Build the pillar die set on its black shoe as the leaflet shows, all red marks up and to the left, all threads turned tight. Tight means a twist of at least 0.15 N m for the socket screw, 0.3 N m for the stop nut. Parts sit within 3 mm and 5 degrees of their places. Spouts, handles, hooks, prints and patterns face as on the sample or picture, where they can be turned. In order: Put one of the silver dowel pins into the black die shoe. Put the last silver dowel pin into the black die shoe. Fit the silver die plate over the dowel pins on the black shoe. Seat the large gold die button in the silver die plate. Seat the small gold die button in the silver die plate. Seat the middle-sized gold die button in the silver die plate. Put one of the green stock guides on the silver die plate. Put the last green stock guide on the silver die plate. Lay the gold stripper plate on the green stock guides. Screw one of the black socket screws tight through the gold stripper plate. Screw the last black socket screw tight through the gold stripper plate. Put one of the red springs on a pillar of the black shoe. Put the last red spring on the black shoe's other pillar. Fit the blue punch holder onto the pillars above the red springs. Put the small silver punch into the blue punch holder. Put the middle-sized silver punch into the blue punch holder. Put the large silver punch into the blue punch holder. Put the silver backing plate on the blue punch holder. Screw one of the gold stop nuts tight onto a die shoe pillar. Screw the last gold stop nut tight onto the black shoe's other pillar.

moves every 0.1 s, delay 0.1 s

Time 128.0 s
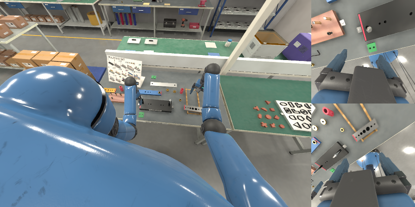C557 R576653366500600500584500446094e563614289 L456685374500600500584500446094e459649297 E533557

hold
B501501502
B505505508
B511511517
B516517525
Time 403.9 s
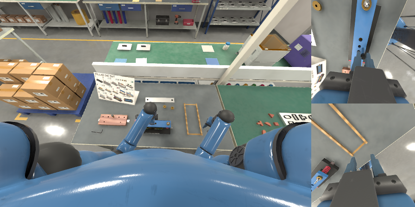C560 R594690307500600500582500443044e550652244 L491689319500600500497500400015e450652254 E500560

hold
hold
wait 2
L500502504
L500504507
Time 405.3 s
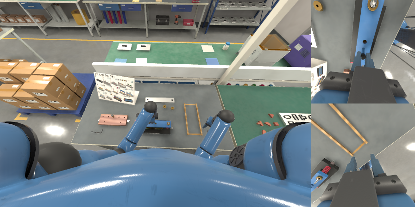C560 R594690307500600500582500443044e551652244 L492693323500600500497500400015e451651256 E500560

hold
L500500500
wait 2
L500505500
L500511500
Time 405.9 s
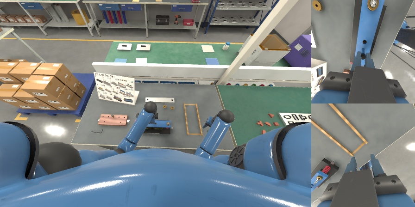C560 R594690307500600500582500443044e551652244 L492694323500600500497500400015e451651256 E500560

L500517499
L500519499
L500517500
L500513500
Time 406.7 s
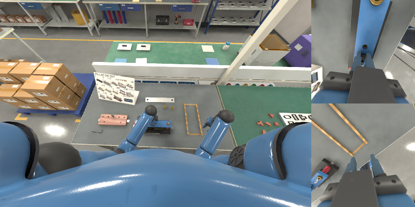C560 R594690307500600500582500443044e551652244 L492705323500600500497500400015e450651254 E500560

L500501500
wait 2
L500501500500501500511
L500500500
hold
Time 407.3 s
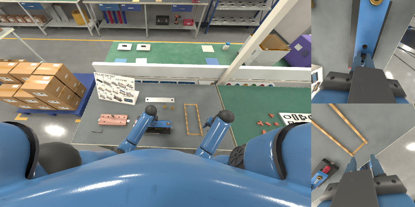C560 R594690307500600500582500443044e551652244 L492705323500600500496500400015e450651255 E500560

hold
hold
hold
hold
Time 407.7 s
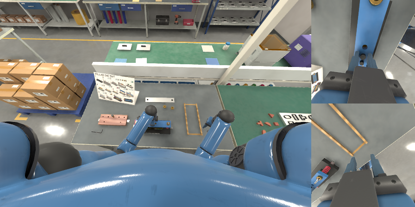C560 R594690307500600500582500443044e551652244 L492705323500600500496500400026e450651254 E500560

hold
L500492500
L499484500500499500508
L497478501
L493476502500499500500
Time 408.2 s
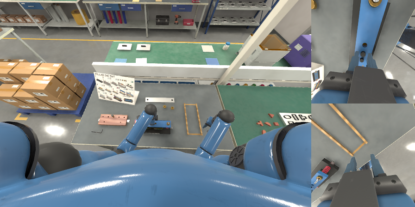C560 R594690307500600500582500443044e551652244 L491700323500600500497500400026e450651255 E500560

L484478504500498500500
L473483506499497500500
L461488509499497500500
L451492512500497500500
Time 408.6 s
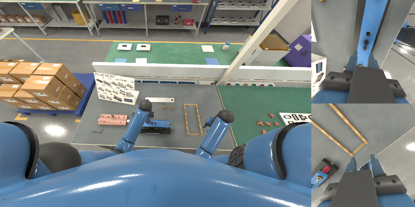C560 R594690307500600500582500443044e550652244 L482692325500600500500500400034e449651255 E500560

L445496514500496501500
L442499514500495501500
L442502514500495501500
L442504515501496501500
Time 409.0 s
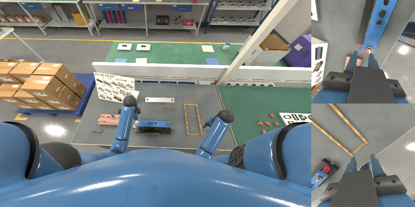C560 R594690307500600500582500443044e551652244 L455690331500600499508499400034e446652255 E500560

L442506515501496501500
L442507515500496501500
L442509515500496501500
L442510515500495501500
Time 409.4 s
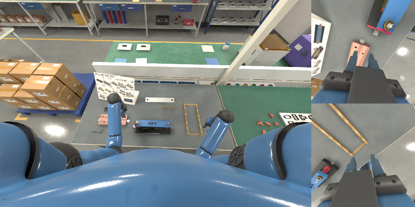C560 R594690307500600500582500443044e550652244 L432693337500600500513500401034e444651259 E500560

L445513514500495501500
L449515513501496501500
L457518511501497501500
L467520508500497501500
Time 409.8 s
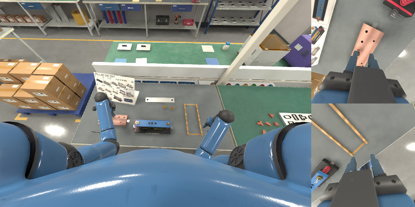C560 R594690307500600500582500443044e551652243 L409699342500600500520500402034e438649267 E500560

L479519506
L490515504501498500500
L497509501
L499502500500500501500
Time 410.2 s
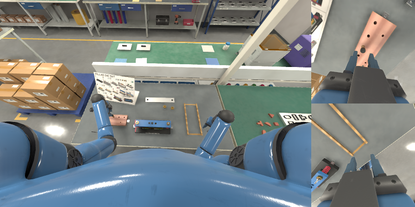C560 R595690307500600500582500443044e551652243 L401707344501600500523500403034e434648272 E500560

hold
hold
hold
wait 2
L500505500
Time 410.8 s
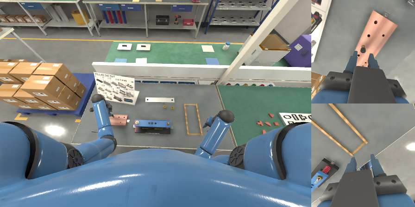C560 R594690307500600500582500443044e551652244 L401707344500600500523500403034e434648272 E500560

L500511500
L500516500
L500518500
L500517500
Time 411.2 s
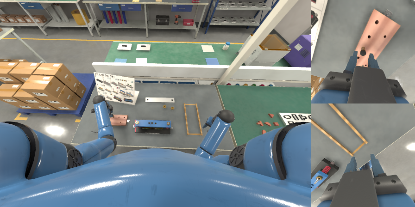C560 R594690307500600500582500443044e551652244 L401712345500600500523500403034e434648272 E500560

L500513500
L500507499
hold
hold
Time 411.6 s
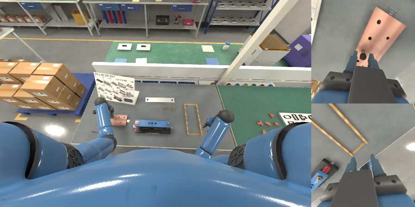C560 R594690307500600500582500443044e551652244 L401717344500600500523500403034e434647272 E500560

L500499500500500500466
hold
hold
hold
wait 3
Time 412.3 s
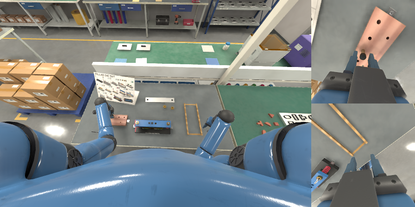C560 R594690307500600500582500443044e551652244 L401717344500600500523500403029e434647272 E500560

hold
hold
hold
L500493500
L500485500
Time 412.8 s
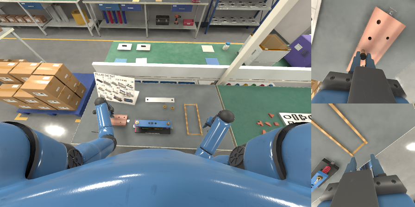C560 R594690307500600500582500443044e551652244 L401717344500600500523500403019e434647272 E500560

L501476500501500500500
L502469500502501500500
L507469498503501501500
L513472497504502502500
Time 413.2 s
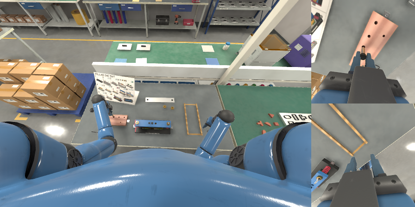C560 R594690307500600500582500443044e551652243 L402704344499600503522503402019e435648269 E500560

L521474495504503502500
L529475493504503501500
L538477491505503501500
L546479489505503500500
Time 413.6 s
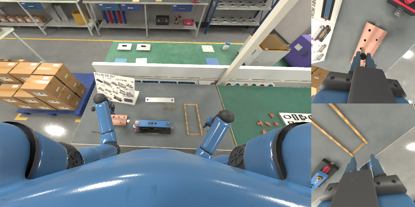C560 R594690307500600500582500443044e551652244 L412694342497600509518510402019e439650264 E500560

L551482487503504499500
L553485486502504498500
L555488486501504498500
L556489486500504498500
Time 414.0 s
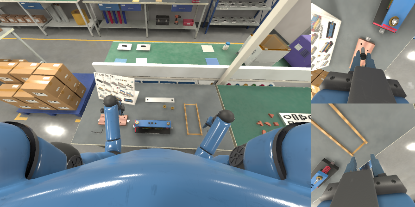C560 R594690307500600500582500443044e551652244 L438686336498599514512514402019e445652251 E500560

L556491485500504497500
L556492485499504497500
L556493485499504497500
L556495485498504497500
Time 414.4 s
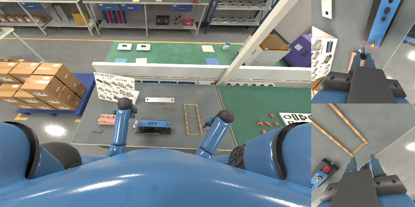C560 R594690307500600500582500443044e551652244 L460682330502599514507514401019e445652248 E500560

L556498484497504498500
L555499485495504499500
L549502486494503500500
L543506488494503501500
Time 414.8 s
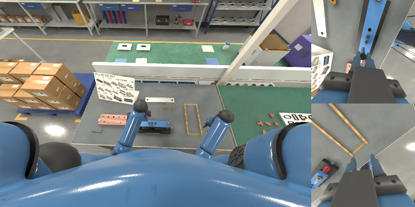C560 R594690307500600500582500443044e551652244 L484681323504600509501508400019e447652251 E500560

L535510490495503502500
L527513492496502502500
L516515495497501501500
L507513498498501501500
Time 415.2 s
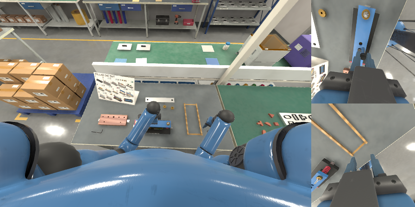C560 R594690307500600500582500443044e550652243 L497686319501600501498501400019e451651256 E500560

L502507499
hold
L500500500
hold
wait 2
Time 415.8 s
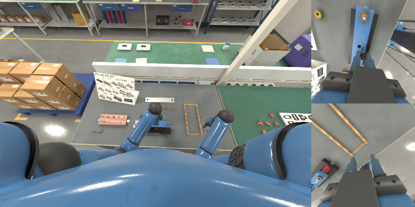C560 R594690307500600500582500443044e551652244 L499689318500600500497500400019e452651256 E500560

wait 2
L500501504
L500503508
L501504509
L501504508
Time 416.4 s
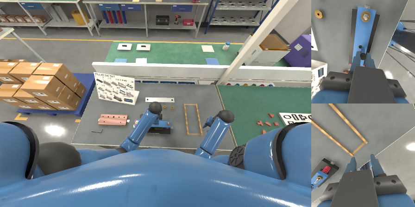C560 R594690307500600500582500443044e551652244 L499690321500600500497500400019e453651258 E500560

L500504505
L500504502
L500503500
L500503499
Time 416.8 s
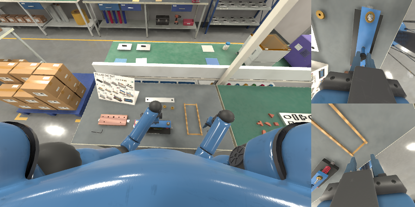C560 R594690307500600500582500443044e550652243 L499692323500600500497500400019e454651259 E500560

L500504499
L500503500
L500501500
L500500500
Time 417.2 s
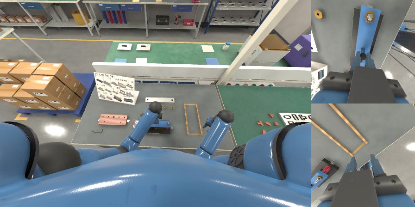C560 R594690307500600500582500443044e551652244 L499694323500600500497500400019e453651258 E500560

hold
hold
L500505500
L500511500
L500516499
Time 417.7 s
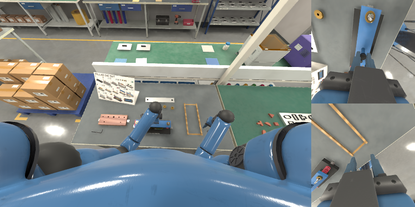C560 R594690307500600500582500443044e551652244 L499695323500600500497500400019e453651258 E500560

L500519500
L500517500
L499513500
L500508499
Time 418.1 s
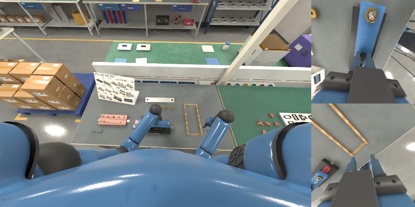C560 R594690307500600500582500443044e551652244 L499703323500600500497500400019e453651257 E500560

L500505500
hold
hold
hold
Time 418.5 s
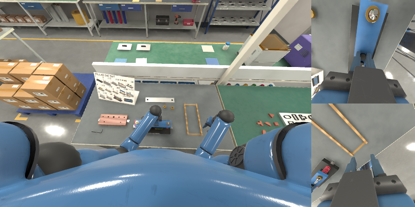C560 R594690307500600500582500443044e550652244 L499705323500600500497500400019e453651257 E500560

L500501499500500500511
hold
L500500500
hold
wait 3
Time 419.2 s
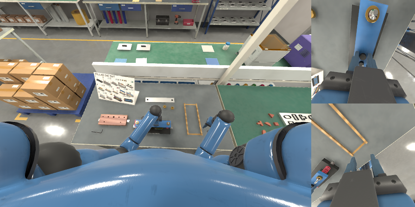C560 R594690307500600500582500443044e551652244 L499705323500600500497500400030e453651257 E500560

hold
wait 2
L500492499
L499484499
L496479499500497500500
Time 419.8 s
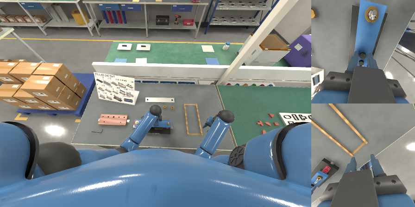C560 R594690307500600500582500443044e551652244 L499702322500600500497500400030e453651257 E500560

L491477499500494500500
L479478496499490500500
L465481493499487500500
L454485492500484500500
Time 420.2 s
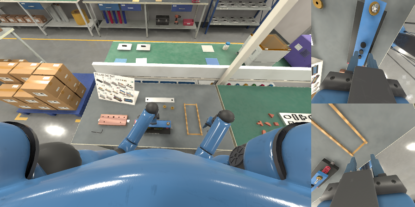C560 R594690307500600500582500443044e550652243 L489692321500600500511500401030e449652254 E500560

L446488490500481500500
L442491489500480501500
L441493489500479501500
L441495489500479501500
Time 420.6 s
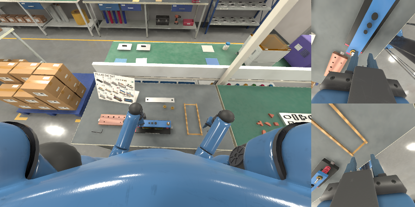C560 R595690307500600500582500443044e551652244 L468688317501600500536500407030e445652245 E500560

L441496489500480501500
L440497489500480501500
L441499489500480501500
L445502490500481501500
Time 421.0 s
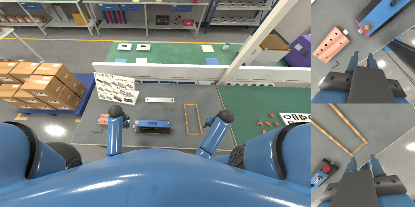C560 R594690307500600500582500443044e550652244 L442686311501600500563500423030e445651236 E500560

L451505492500483501500
L466508494499488501500
L481509497500493501500
L492506499500496501500
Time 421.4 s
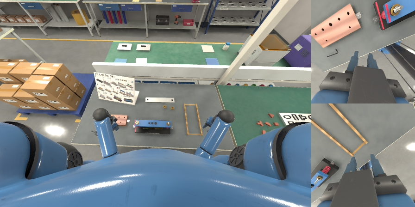C560 R595690307500600500582500443044e551652244 L424689308501600500579499438030e449651235 E500560

L498502500
L500499501500500501500
hold
L500500500
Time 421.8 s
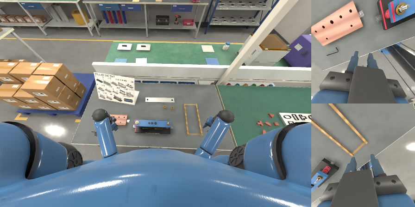C560 R594690307500600500582500443044e550652244 L423689308500600500580500440030e449651235 E500560

B499498506
B498494517
B498489529
B497484539
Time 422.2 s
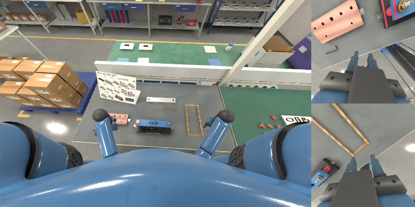C560 R595689307500600500582500443044e551652243 L423690308500600500580500440030e450651235 E500560

B496481549
B495478557
B495475565
B494473570
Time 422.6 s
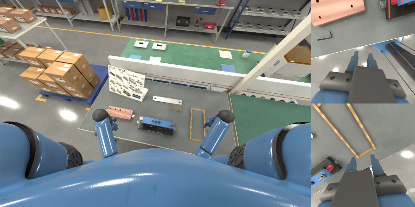C560 R594690307500600500582500443044e549652243 L423690308500600500580500440030e448651237 E500560

B494472574
B494471575
B495471576
B495472574
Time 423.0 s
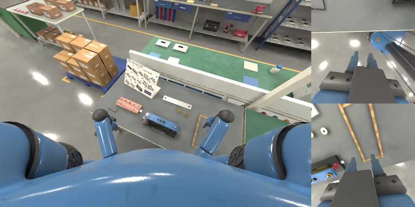C560 R595690307500600500582500443044e551652244 L423690308500600500580500440030e450651235 E500560

B495474570
B495476564
B495479557
B496482548
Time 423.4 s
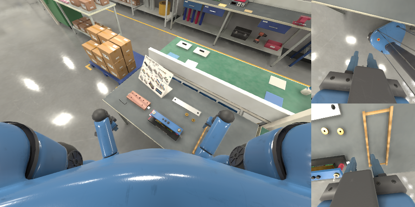C560 R594690307500600500582500443044e550652244 L423690308500600500580500440030e449651235 E500560

B497485538
B497489528
B498494517
hold
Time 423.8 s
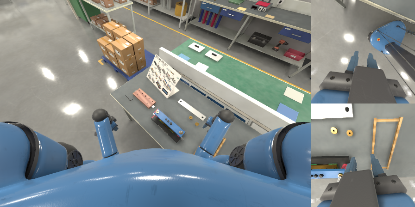C560 R594690307500600500582500443044e550652243 L423690308500600500580500440030e449651236 E500560

hold
R498494503501504499525 B500500500
R499490507502508498500
R500491516504513498500
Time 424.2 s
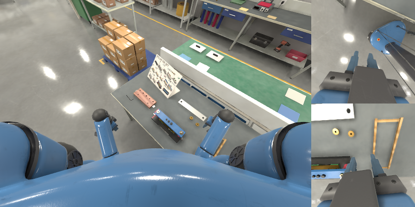C560 R595688308501600501580500440044e551652243 L423690308500600500580500440030e450651235 E500560

R499495527506519498500
R497502540508526499500
R495509549508531500500
R494514553506534502500
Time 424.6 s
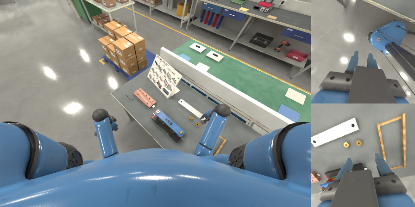C560 R593687322505599510556505417069e553652248 L423690308500600500580500440030e449651235 E500560

R493517554505536504500
R494519552504536505500
R494522550503535506500
R495525546502534506500
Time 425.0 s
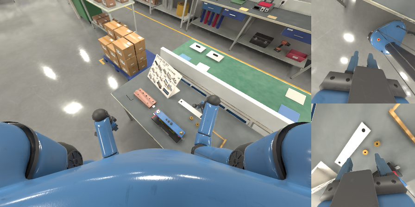C560 R590695345505599513504512401069e559651262 L423690308500600500580500440030e450651235 E500560

R495526540501532505500
R496527533499529505500
R496528526497526504500
R497530519495524504500
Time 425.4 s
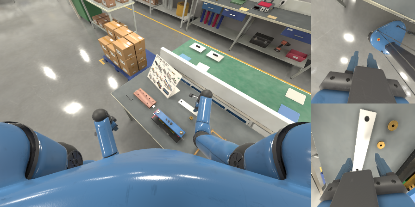C560 R588707362503600509458510410069e563646278 L423690308500600500580500440030e450651235 E500560

R498531513494523503500
R499524506495518502500
R500516501497511501500
R500508500499506501500
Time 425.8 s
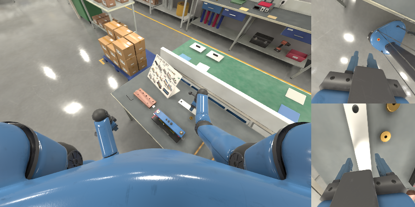C560 R587719366501600500433501426069e565639291 L423690308500600500580500440030e449651235 E500560

R500502499
hold
hold
hold
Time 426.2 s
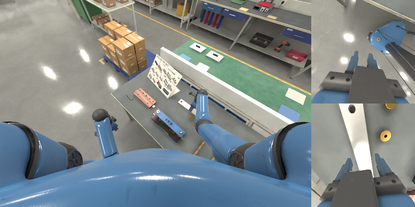C560 R587721367500600500430500429069e566638293 L423690308500600500580500440030e450651235 E500560

hold
hold
R501505500
R501510501500499500500
R501515501
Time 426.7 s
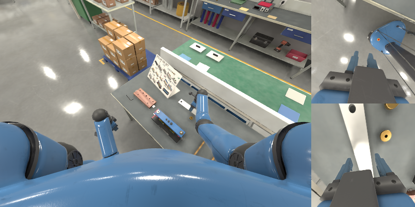C560 R587722367500600500430500428069e566638293 L423690308500600500580500440030e450651235 E500560

R501518501
R500517500
R500513500
R500507500
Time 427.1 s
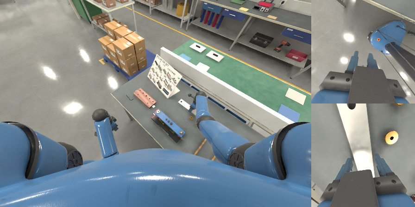C560 R588730367500600500431500428069e568634299 L423690308500600500580500440030e449651235 E500560

hold
hold
R500499500500500500460
R500500500500500500460
R500500500500500500460
